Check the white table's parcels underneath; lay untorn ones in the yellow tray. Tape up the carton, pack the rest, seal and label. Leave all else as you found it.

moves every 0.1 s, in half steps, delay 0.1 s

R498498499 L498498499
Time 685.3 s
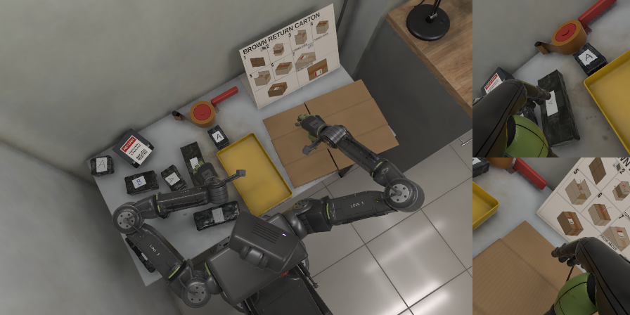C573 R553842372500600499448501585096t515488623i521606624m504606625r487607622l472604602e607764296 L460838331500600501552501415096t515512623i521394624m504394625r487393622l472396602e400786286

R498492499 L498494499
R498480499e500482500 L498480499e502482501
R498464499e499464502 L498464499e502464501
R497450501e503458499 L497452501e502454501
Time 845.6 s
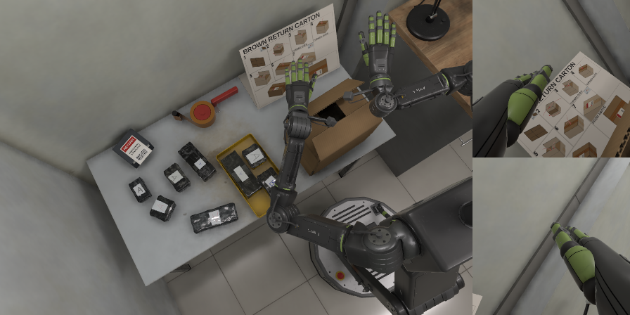C573 R594764420499553585499415553029t555604574i526643597m504653602r482646597l460623585e671759384 L542793395504588547494547412029t556396575i527359601m505346602r482355597l460377586e523797286

Li500497496
L500498500
R504498500
L503496499
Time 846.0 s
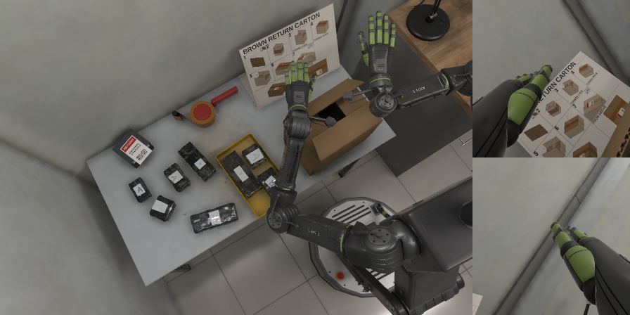C573 R594764420499553585499415553029t555604574i526643597m504653602r482646597l460623585e671759384 L542794396504588547494547412028t556396575i526360601m505346602r482355597l460377586e523797286

Li500501500
Li500497496
hold
Rt501500500
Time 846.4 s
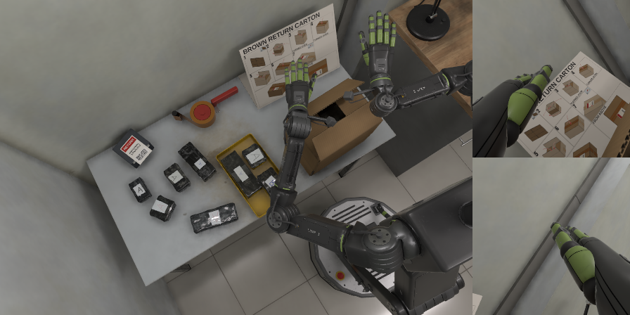C573 R595764420499553585498415553029t555604574i526643597m504653602r482646597l460623585e671759384 L542793396504588547494547412028t556396575i526361602m505346602r482355597l460377586e523797286

Rt516489504i499498502m500499501
Rt530460519i497493506m500496502r501499501l501500500
Rt520426534i496490508m500486506r503493505l504501500 Li500501500
Rt484402538i496491507m500480505r504490506l507502499 Li501497496
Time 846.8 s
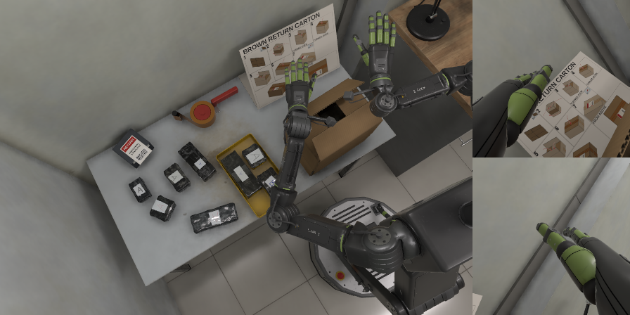C573 R595764420499553585498415553047t578582585i524639601m504650604r483645598l460623585e671759384 L542793396504588547494547412029t556396575i526359600m505346602r482355597l460377586e523797286

Rt440401519i497493504m500486502r504488505l508502499 Li501497496
Rt438430499r502495500
Rt459463489m500497500r501497500
Rt483485490m500498500r500498500
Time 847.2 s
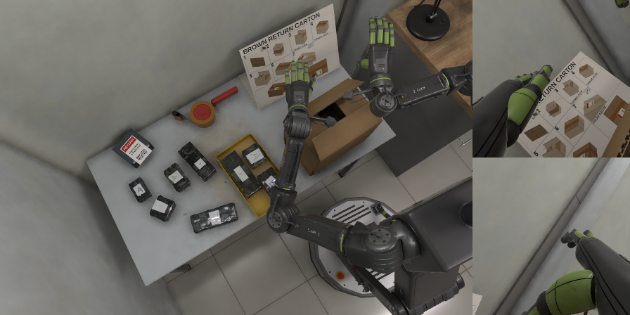C573 R595764420499553585498415553096t525472613i521630607m504633608r487633604l468625584e671759384 L542793396504588547494547412028t556396575i527360601m505346602r482355597l460377586e523797286

Rt495495495m500498500
Rt498498497l501500500 Li500497496 B501503501
B504509504
B508517507
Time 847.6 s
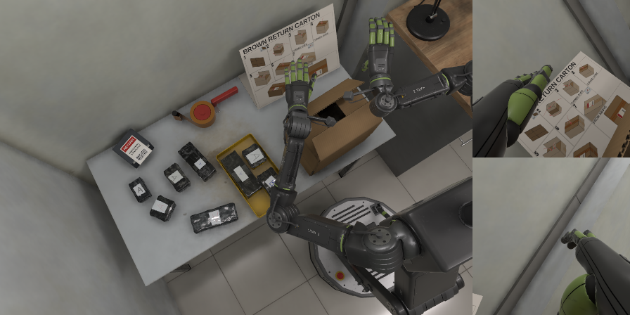C573 R594764420498553585499415553096t516464607i521630607m504630608r487631604l469625583e670759384 L542793395504588547494547412028t556396575i526360601m505346602r482355597l460377586e523797286

B511525510
B513532512
B516538515
B519544517
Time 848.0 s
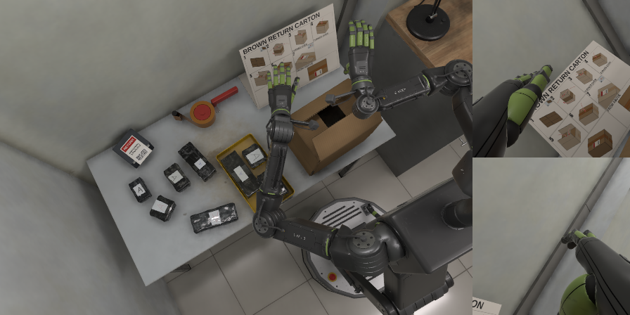C573 R576765418496553584497415553096t515463606i521630607m504630608r487631604l469625583e656759384 L524794392502588547497547412028t556396575i526360601m505346602r482355597l460377586e512797282

B521550520
B522554521
B524557523
B525560524
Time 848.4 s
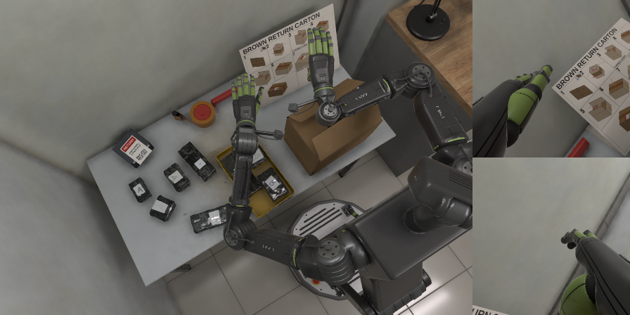C573 R543765413490553584493415553096t515463606i521630607m504630608r487631604l469625583e626759384 L493793383499588547503547412028t556396575i526360601m505346602r482355597l460377586e488797273

L499498497 B526562524
B526562524
B526562524
B525561524
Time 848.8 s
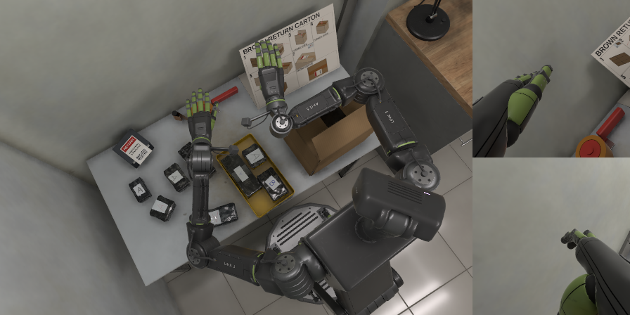C573 R503765403484553583489415552096t515463606i521630607m504630608r487631604l469625583e589759380 L456794369496588547509547412028t556396575i526360601m505346602r482355597l460377586e460797260

B524558523
B522554522
B521550520
B519546518
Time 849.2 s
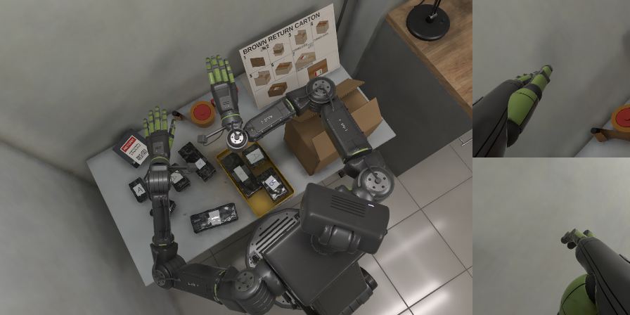C573 R467764391479553582486415551096t515463606i521630607m504630608r487631604l469625583e554759375 L422794354493588546515547413028t556396575i526360601m505346602r482355597l460377586e433797245

B517540516
B514534513
B511527511
B508519508
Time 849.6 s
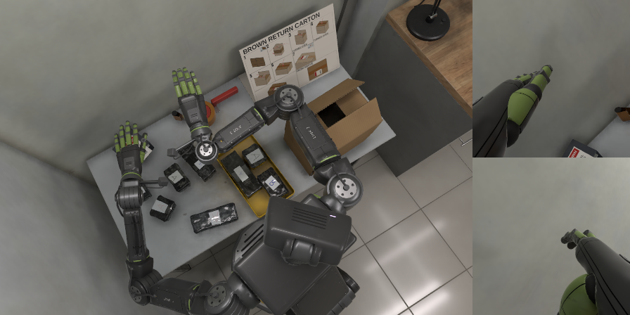C573 R444764382475553581483415551096t515463606i521630607m504630608r487631604l469625583e530759369 L400794343491588546519547414028t556396575i526360601m505346602r482355597l460377586e415797233

B505511505
hold
hold
hold
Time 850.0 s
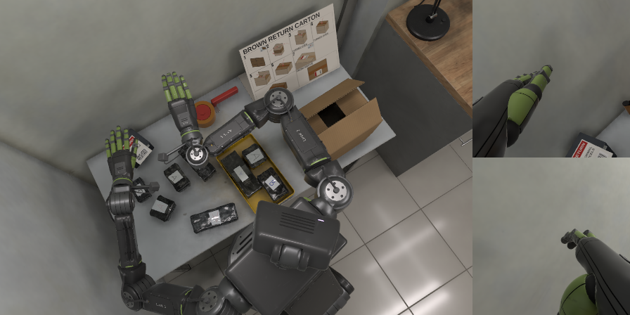C573 R438764379474553581483415550096t515463606i521630607m504630608r487631604l469625583e522759367 L395794340490588546520547414028t556396575i526360601m505346602r482355597l460377586e410797230

hold
hold
hold
hold
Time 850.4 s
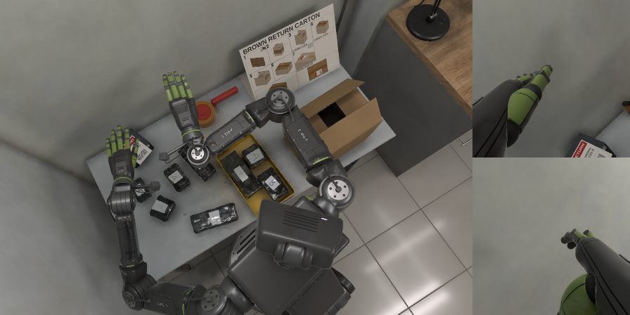C573 R438764379474553581483415550096t515463606i521630607m504630608r487631604l469625583e522759367 L396794340490588546520547414028t556396575i526360601m505346602r482355597l460377586e410797230

hold
hold
R503498499e498480499 Le501500503
Re497448498 Le501500503
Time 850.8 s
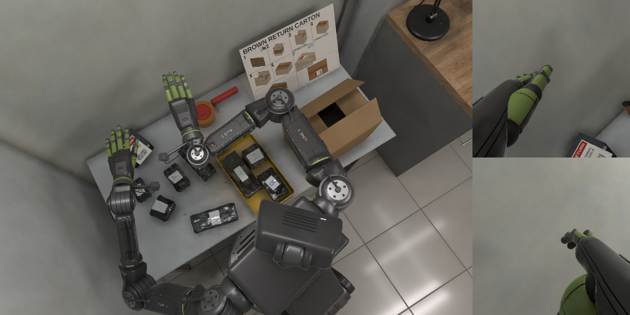C573 R438765379474553580483415550096t515463606i521630607m504630608r487631604l469625583e522759367 L396793340490588546520547414028t556396575i526360601m505346602r482355597l460377586e410797230

Re494430494
R502498497e493424489
Re491422483
Re490424478
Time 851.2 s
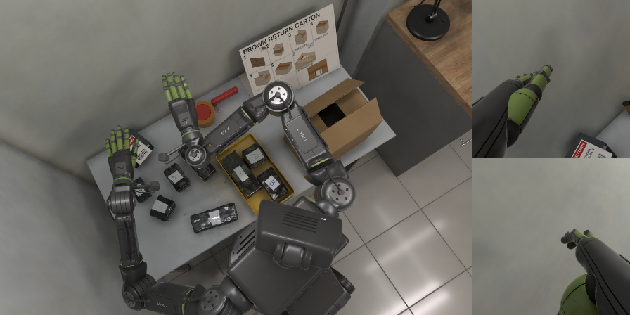C573 R438765379474553581483415550096t515463606i521630607m504630608r487631604l469625583e521746366 L395794340490588546520547414028t556396575i526360601m505346602r482355597l460377586e410797230

Re487426471
Re485428466
R501498498e484430460
Re481434454
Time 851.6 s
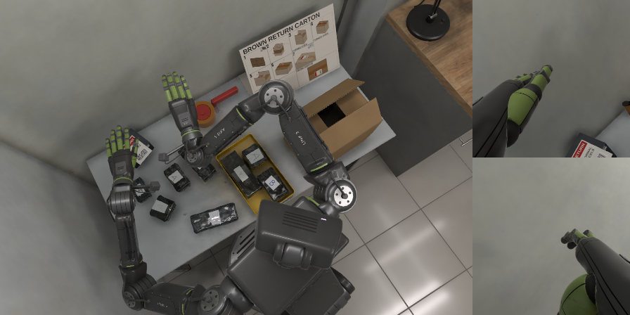C573 R438764379474553581483415550096t515463606i521630607m504630608r487631604l469625583e518729360 L396793340490588546520547414028t556396575i526360601m505346602r482355597l460377586e410797230

R504498498e484444456
Re491472476
hold
hold
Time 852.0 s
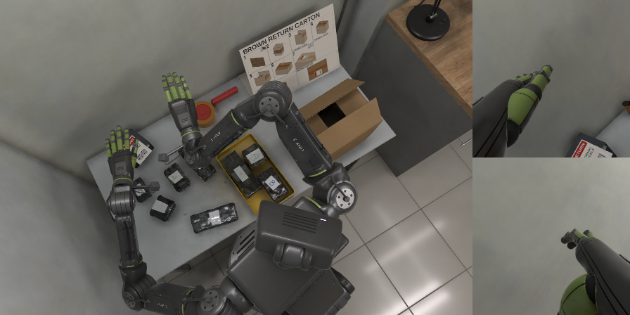C573 R438764379474553581484415550096t515463606i521630607m504630608r487631604l469625583e515718351 L395793340490588546520547414028t556396575i526360601m505346602r482355597l460377586e410797230

R503502502498500499500t500501501i500499501m500499501r500499501l500500501
R506516506492500498500t500509508i500488510m500488510r500488510l502491510e505518515 L503498499
R509534512486500496500t500512510e513538533
R514562524478500494500t500511508i500488509m500488509r500488509l502491509e521560547
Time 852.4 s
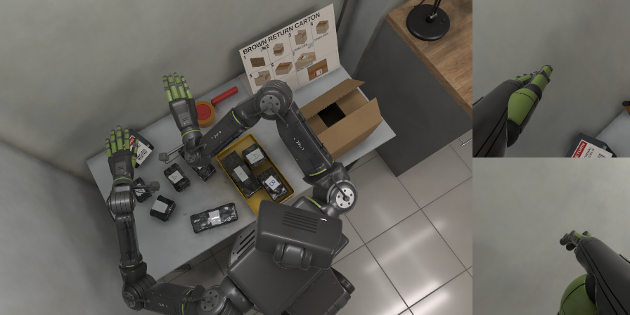C573 R439767380475557578482418554096t515468611i521624612m504624614r487625610l470620589e516719353 L395794340490588546520547414028t556396575i526360601m505346602r482355597l460377586e410797230

R516586535468502491500t500508505r500495504l501497503e524564546
R517598538464502490500t500502502i500498501m500499500r500497502l500497503e523556537
R517600538463502492500t500505502i500494502m500497500l500498502e522548529
R517602538462502489500t500497498i500499501m500499501e521548527
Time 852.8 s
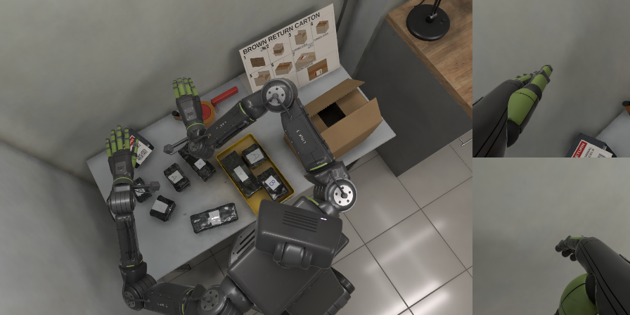C573 R442788387480575563478434572096t515478618i521616618m504617619r487616616l472614595e521731362 L395794340490588546520547414028t556396575i526360601m505346602r482355597l460377586e410797230

R519602539462504489500t500499499m500499501e521548524
R519602539462504489500t500502501i500502499m500501500e517548519
R517604538462502489500t500514505i500494502m500496501e516550516
R516602540461502491500t499500500i501500500m500500501e509552512
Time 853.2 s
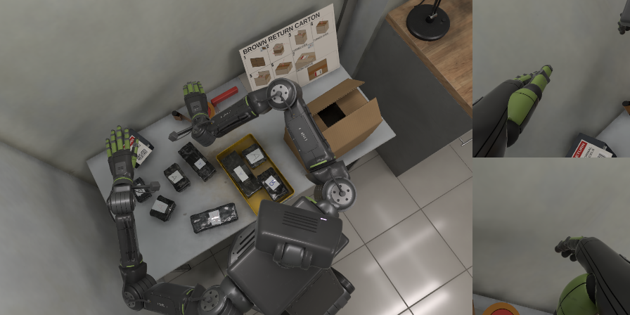C573 R445812395489591539476460588096t515479618i521614619m504615620r487616616l472613596e525742367 L396794340490588546520547414028t556396575i526360601m505346602r482355597l460377586e410797230

R516602540463502492500t500502500i500499500m500499500e507552509
R517602538464502490500t500494498i500504499m500502500
R516596535466502491500
R514574527474502494500t500497499m500501500
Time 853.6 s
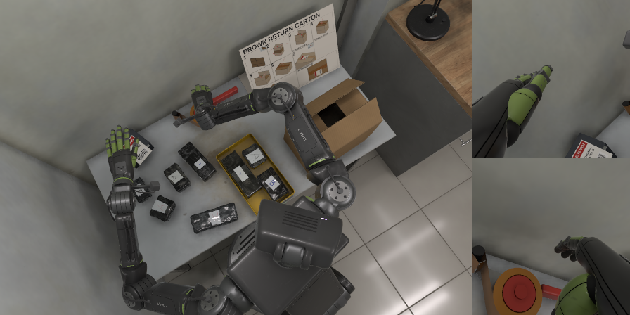C573 R449835402497599511475488596096t515481619i521614619m504615620r487616616l472613596e526753369 L396793340490588546520547414028t556396575i526360601m505346602r482355597l460377586e410797229

R510546518484502495500
R505520508492500498500
hold
hold
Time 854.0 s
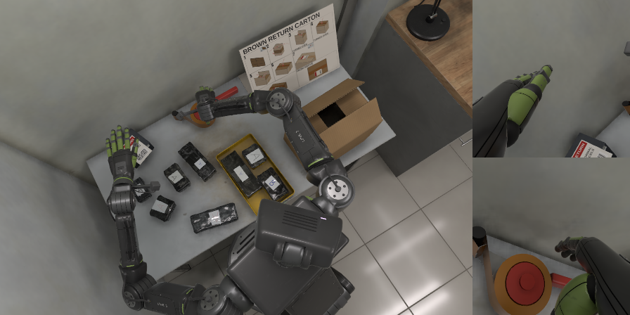C573 R451845405500600500476500597096t515479618i521615619m504615620r487616616l472613596e525762368 L396794340490588546520547414028t556396575i526360601m505346602r482355597l460377586e410797229

hold
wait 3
R502498497
hold
hold
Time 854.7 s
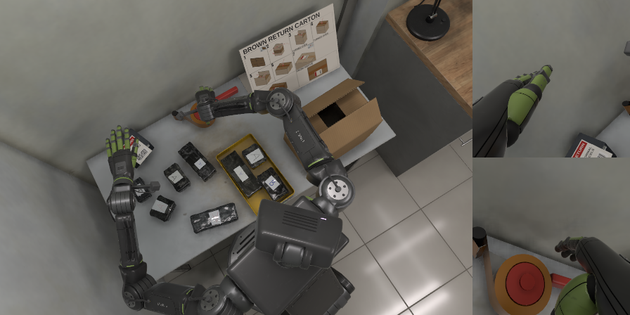C573 R451845405500600500476500597096t515479618i521615619m504615620r487616616l472613596e525762368 L396794340490588546520547414028t556396575i526360601m505346602r482355597l460377586e410797229

hold
R490514497500498500500
R480532495500496500500
R476546493500496500500
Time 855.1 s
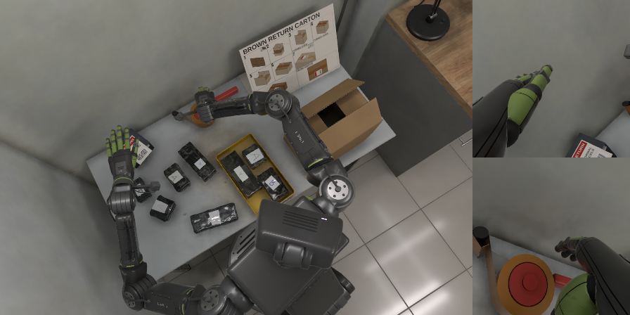C573 R449847405500600500475500597096t515479618i521615619m504615620r487616616l472613596e524763368 L396793340490588546520547414028t556396575i526360601m505346602r482355597l460377586e410797229

R478550494500496500500e464538474
R487548495e468536476
R497542498
R503536499
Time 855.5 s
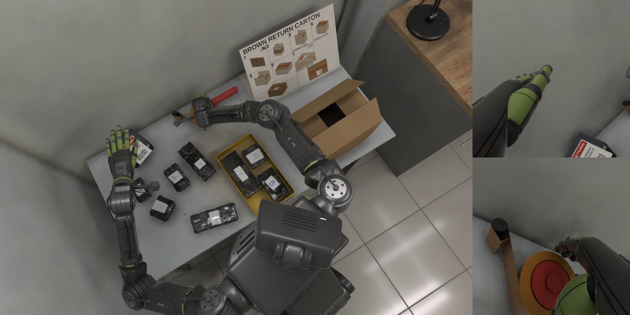C573 R445858404500600499473501596096t515479618i521615619m504616620r487616616l472613596e518770363 L395794340490588546520547414028t556396575i526360601m505346602r482355597l460377586e410797230

R504532498
R503516499i500499500
R504504498
Ri500497501
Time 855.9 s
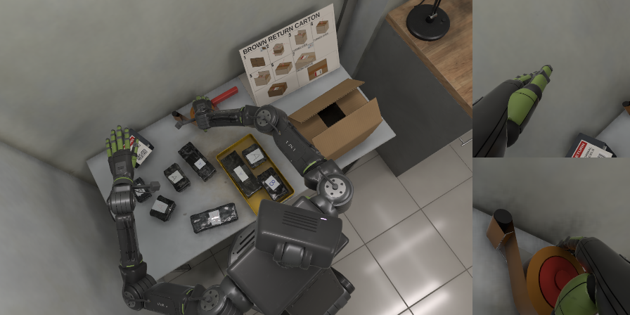C573 R445863404500600500472500596096t515479618i521616618m504616620r487616616l472613596e516776361 L396794340490588546520547414028t556396575i526360601m505346602r482355597l460377586e410797229

hold
Rt500504502i500499500m500495503r500496503l500496503
Rl500495503
Ri499500500m500499500r500495503
Ri500501499r500494503l500495503
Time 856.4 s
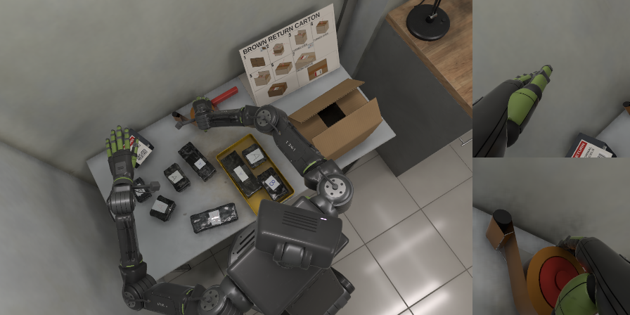C573 R445863404500600500473500596096t515482619i521615618m504613622r487613618l472609599e516776361 L396794340490588546520547414028t556396575i526360601m505346602r482355597l460377586e410797229

Rt500502502r500494503l500495504
Rt500502502i500501500r500499500l500496503
Rt500504502i500502499r500501499
Rt500507503i500502499l501497502
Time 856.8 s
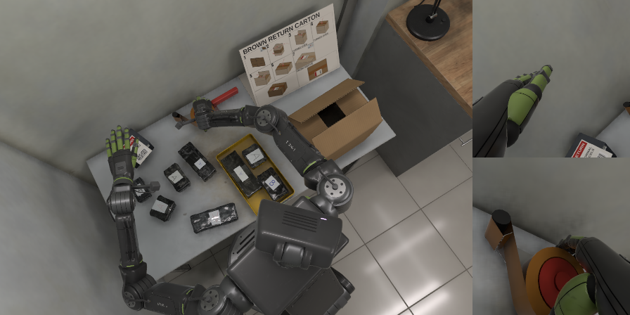C573 R445863404500600500473500596096t515484621i521616617m504614621r487609621l472604602e516776361 L396794340490588546520547414028t556396575i526360601m505346602r482355597l460377586e410797229

Rl500498501
Rt500501500r500501500l500501500
Rt500512503i500494503m500497501r500499500l500507496
Rt500526504i500487505m500493502r500497501
